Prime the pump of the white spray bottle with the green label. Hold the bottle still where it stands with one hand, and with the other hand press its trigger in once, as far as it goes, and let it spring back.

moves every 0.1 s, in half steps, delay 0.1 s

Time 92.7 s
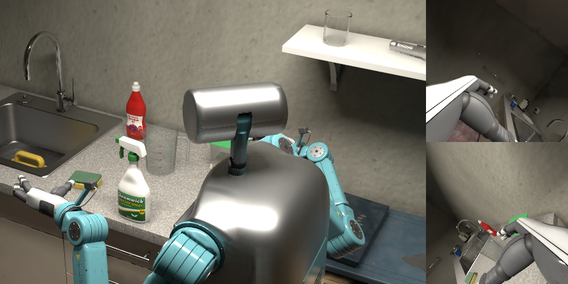C528 R546724679400507500501516599096t515488623i521606624m504606625e602743587 L414700572486513598599510513096t515512623i521394624m504394625e462754484

hold
R484500498501496498500 L507504515497504498500
R461502496505490494500 L517508537492512497500
R436504493507484490500 L529514566488518493500
R417502491509478487500 L537520584484524491500e469478542
R407502488511476486500 L543522594482528491500e452464534
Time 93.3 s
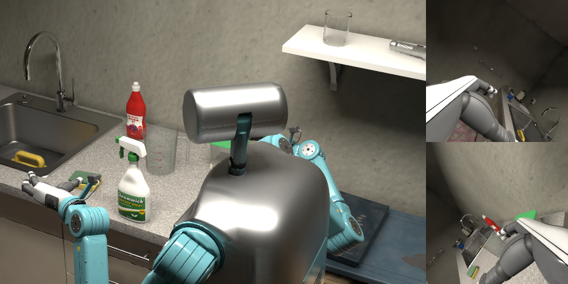C528 R536725677401512492493512599096t515488623i521606624m504606625e602744590 L419703581496519598600507503096t515512623i521394624m504394625e459753489

R402502488512474484500 L543522594482528491500e447456535
R402504488511474486500 L543522594482528491500e441446536
R404504489511474486500 L545522598480528490500e435432534
R404502489512476487500 L543524596480528490500e439424539
R405502487513476485500 L542524595480528490500e461436553
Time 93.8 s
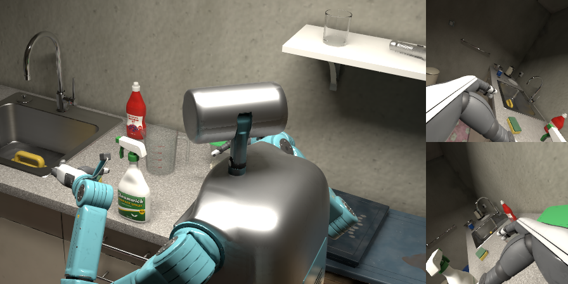C528 R511726674408527471471505596096t515488623i521606624m504606625e602743608 L432709606522535591597498478096t515512623i521394624m504394625e446741499

R403504486511476486500 L542524595481528489500e483450570
R402504488511476486500 L542522598481528489500
R410504491511478486500 L540520591484526491500
R422502492509480487500 L536518579485524494500e506456566
R437500491507484490500 L530514564488520493500e498450550
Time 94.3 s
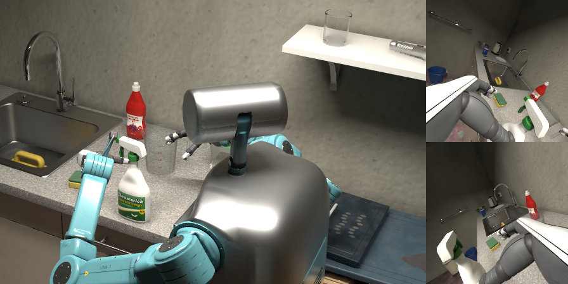C528 R487728670421542456451501587096t515488623i521606624m504606625e594739632 L444716630546546576589484456096t515512623i521394624m504394625e442727516

R450500493505488494500 L523512549491514496500e493448537
R468502496504492495500 L513508532495508496500e495464521
hold
hold
L500498500500500500500
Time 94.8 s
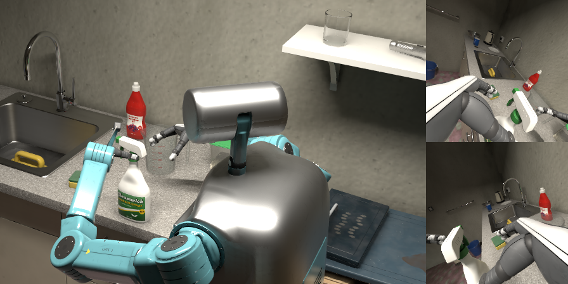C528 R478728669427547451444500583096t515488623i521606624m504606625e588734643 L448718639554548569584479449096t515512623i521394624m504394625e441717525

L500500500
R497500498t500503501i500497501m500497500
R481506489502500501500t500508501i500492501m500491500 L500502503
R463514476t500512501i500489501m500488500 L502502507e496488502
R446522465t500511500i500488500m500488500 L504504511e495482504
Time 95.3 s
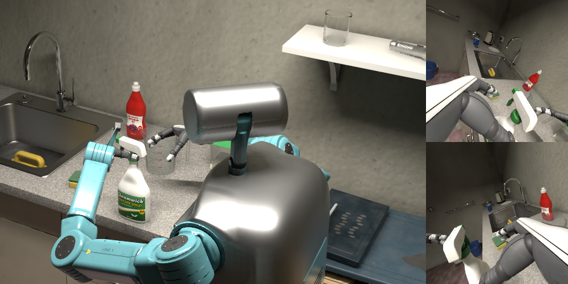C528 R476729667427547451444500583092t515493624i521599626m504601625e587734643 L449718639554549569583479449096t515512623i521394624m504394625e441717525

R440526461t500511500i500489500m500488500 L503504510e495482504
R446524462t500512500i500489500m500488500 L504504511e498486506
R457518471t500506500i500498500m500499500 L504504511e497486508
R467514478t501519499i500490500m500495500 L506504509499502502500e498486506
R476512482t500503500i500497500m500496500 L504504508e498488503
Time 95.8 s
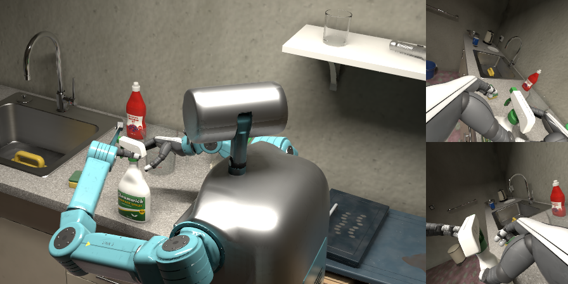C528 R462735659427547451444499583062t515509624i521586626m504587625e578739645 L450719642554549568583479449096t515512623i521394624m504394625e440713526

R481508486t500508500i500494500 L504502505e496486505
R486506489t499495500i500501500 L502502504e496488502
hold
Rt500496500i500501500
hold
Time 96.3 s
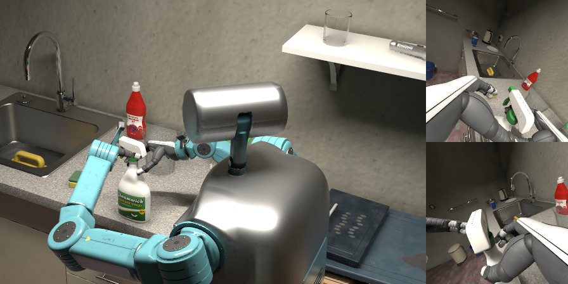C528 R458737656426547451444500583053t515513624i521581626m504582625e574741644 L450720643554549568583479449096t515512623i521394624m504394625e440710527

R500500500 L500500500
Rt500501500m500499500
Rt500506500i500494500m500494500 L502504507
Rt500512500i500488500m500488500 L508508516e506492512
Rt500512500i500488500m500488500 L515512526e507484520
Rt500511500i500492500m500489500 L519514534500498500500e513478527
Rt500503500i500494500m500495500 L518516536e514476528
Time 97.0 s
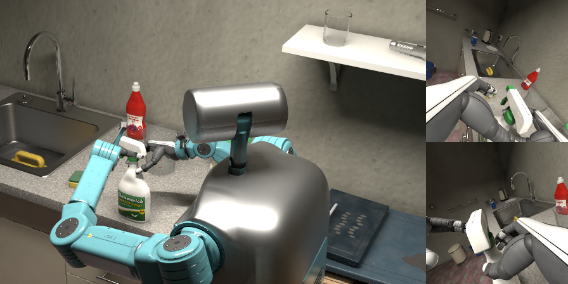C528 R458737656426547451444500583035t515522624i521571626m504572626e574742644 L452721646554549568583479449096t515512623i521394624m504394625e441709529

Rt500499499i500498499m500499499 L516514532e514474528
Rt502515496i500490497m500494497 L512512524e512480521
Rt503529490i499482494m500489496 L510510520e511484518
Rt504537485i499477491m500486495 L508506516e509488514
L509504512e507490510
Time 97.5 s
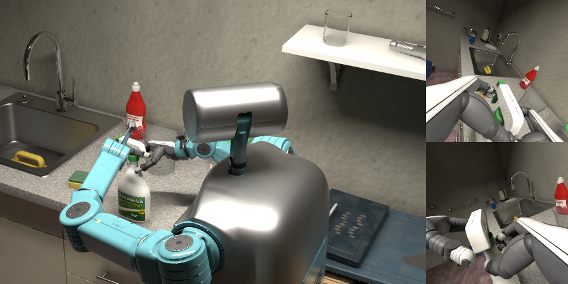C528 R458737656426547451444499583027t515526624i521565625m504570625e574741644 L456725653554549568584479449096t515512623i521394624m504394625e444703536

Rt504536485i499476491m501483494 L502504507e504492505
L500502503
Rt504535485i499477491m501484494
Rt504532488i500480493m500486495
Rt503527491i500483494m500488496
Rt502522493i500486495m500490496 Lt500497501i500503501m500503500
Rt502519494i499488496m499491497 L503498500501500498500t500492501i500508501m500509500
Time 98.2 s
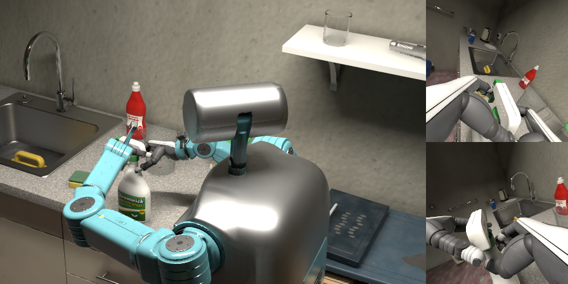C528 R458737656426547451445499583026t515526624i522565625m505569625e574741644 L457725655554549568584479449096t515512623i521394624m504394625e445702537

Rt502517495i499490497 L504498498t500488501i500511501m500512500e496490499
Rm499492497 L505498496t500488500i500512500m500512500e494484498
Rt503522494i499487496m500490497 Lt500489500i500498500m500499500e496486499
Rt503528490i499484494m500489496 L507500498t500499500i500501500m500501500
Rt504532489i499482494m500488496 Lt500485501i499513501m500507500
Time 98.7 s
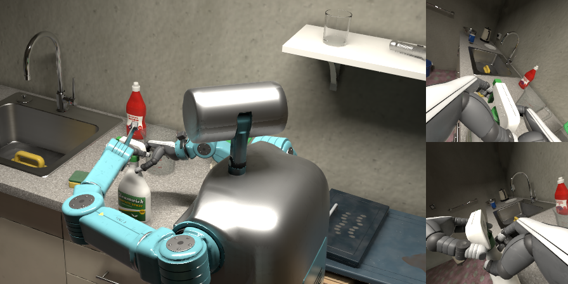C528 R458736656426547451444499583027t515525624i521564625m504569625e574741644 L457725655554549569584479449083t515500624i521403625m504401625e444700537

Rt504532488i499482493 L504500498t501471499i499527501m500517500
Rt504533487i499482493m501487495 Lt502460496i499532500m500519500
Rt504532488 Li499528499
Rt504530489i500483493m500487495 L498498499500498500500t501460491i500530496m501513498
Rt504528490i500483494m500488496
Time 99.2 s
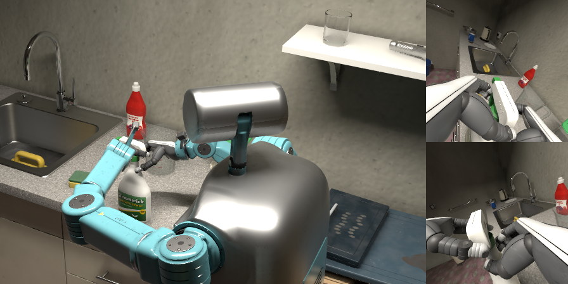C528 R458737656426547451444499583026t515526624i520564625m505569625e574741644 L458725654555548568583478449069t516493625i521409626m503410626e444700537

Rt503526491i500485495m500489496
Rt503524493i499487496m500490497 Lt501462493i499526498m501511499
Rt503522493i499488496m499491497 L497498500t500481499i499512500m500505500
L496498502t500500501i500499500m500499500
Rt503521494i499489496 L494498501t500501500i500499500
Rt503522493i499488496 L494498501t500501500i500499500m500499500
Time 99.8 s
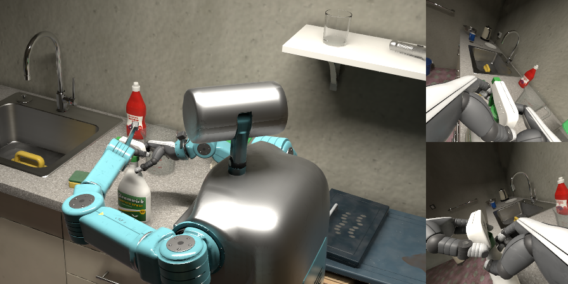C528 R458736656427547451444499583026t515525624i521565625m504569625e574741644 L458725655555548568583477450071t516495625i521410625m503409625e444700537

Rt504526492i499486495m500490496 L497498500i500500501m500502500
Rt504527491 L497498500t501499500i500499500m500501500
Rt504529490i500484495m500489496 L497500498t501506500i499493500m500496500
L498500496t500512498i499488498m501490500
Rt504530490 L496498492t500514497i499488497m501489500
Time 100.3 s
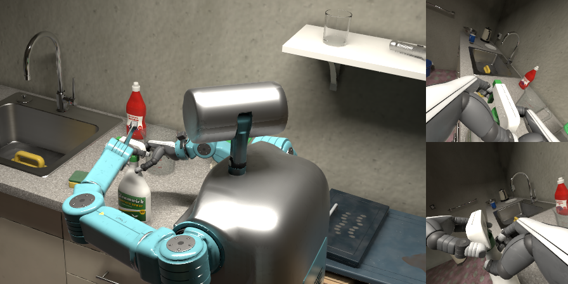C528 R458736656426547451444499583026t515525624i521564625m504568625e574741644 L457725655554548569584478450085t516502624i522404625m504401625e444699537

Rt504529490i499484494 L492494487t499508498i500494499m501493500
Rt504528490i499485494 L487490478t500502500i500499500m500499500
Rt504526491i499486495 L482484467m500502500
Rt503525492i499487495m500490496 L478482459e468488462
Ri499487496 L478480456e468484459
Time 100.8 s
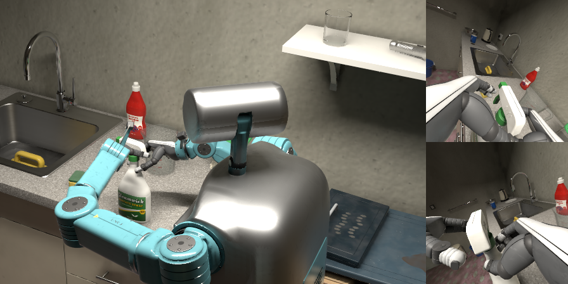C528 R458736656426547451444499583026t515525624i521564625m504568625e574741644 L454723650554548569584478450096t515513623i521393624m504392625e441699532

L484486468
L492494484
hold
hold
Rt503524493m500490497 L500498500
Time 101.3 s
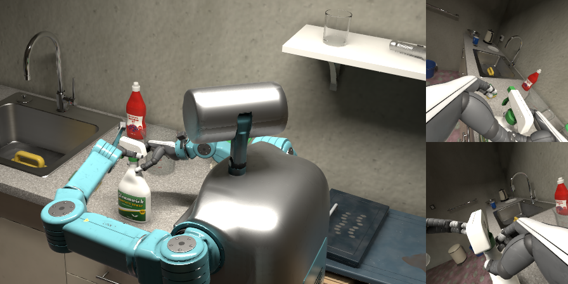C528 R458736656426547451444499583026t515525624i521565625m504569625e574741644 L451720643554548569584478450096t515512623i521394624m504393625e436697526

Rt502512497i500493498m500495498 L496496492
Rt500499500i500501500m500501500 L490492483
L485488474
Rt500499500i500502500m500502500 L484486471
R503500502t500499500i500502500m500503500 L483486470
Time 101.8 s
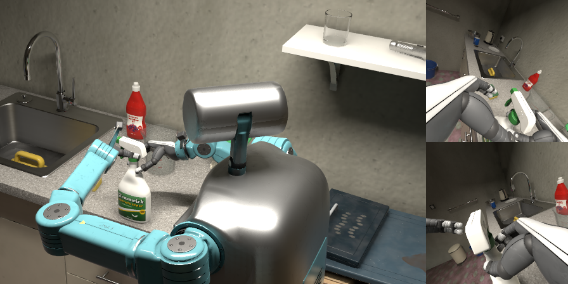C528 R458737656426547451444499583030t515523624i521566625m504570625e574741644 L449718639554548569584478450096t515512623i521394624m504393625e434697523

R506498505t500497500i500503500m500504500 L484486468
R518490513t500492500i500510500m500509500 L485486469
R533484522t500487500i500515500m500513500 L486488472
R554474538t500484500i500519500m500516500 L488488476
R570468549t500483500i500519500m500517500 L488490479e491486478
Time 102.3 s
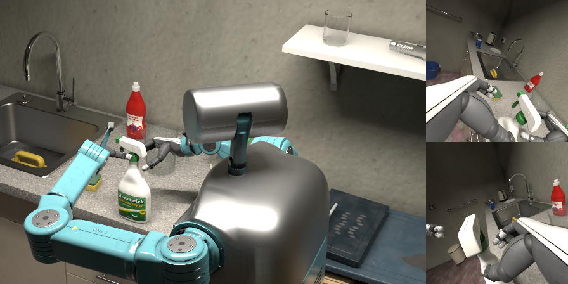C528 R464734659426547451445500583052t515513624i521579625m504581625e578739645 L445714632554548569584478450096t515512623i521394624m504393625e430695515

R577466554t500483500i500518500m500518500 L491492481
R575468550t500483499i500514500m500517500 L492494484
R561472542t500488499i500509500 L494494488
R545480530i500506499 L496496492
R524488518
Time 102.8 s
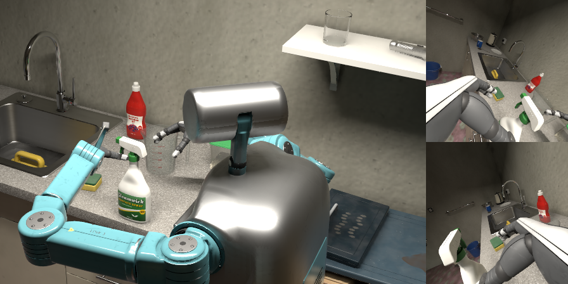C528 R482726672426547451445499583096t515489623i521603625m504605626e590732643 L443712627554548569584478450096t515512623i521394624m504393625e428693510

Rt500499500i500503499 L498500499
hold
hold
hold
hold
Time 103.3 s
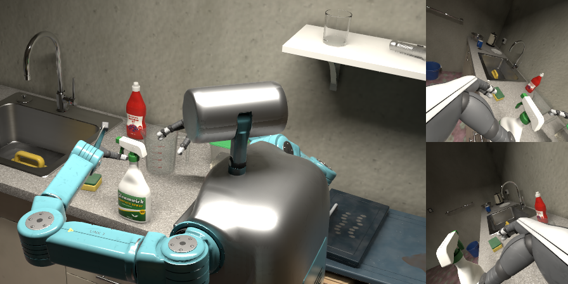C528 R484725673426547451444499583096t515488623i521606624m504606626e591732642 L442712627554548569584478450096t515512623i521394624m504393625e428693510

hold
hold
hold
hold
hold
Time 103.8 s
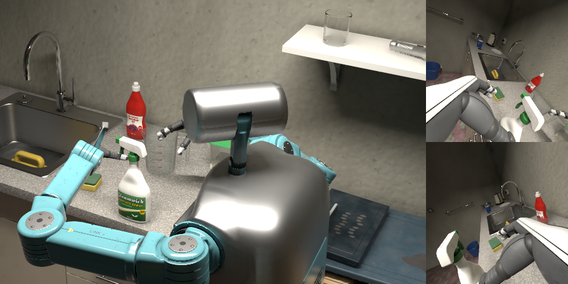C528 R484725673426547451444499583096t515488623i521606624m504606626e591732642 L442712627554548569584478450096t515512623i521394624m504393625e428693510

done
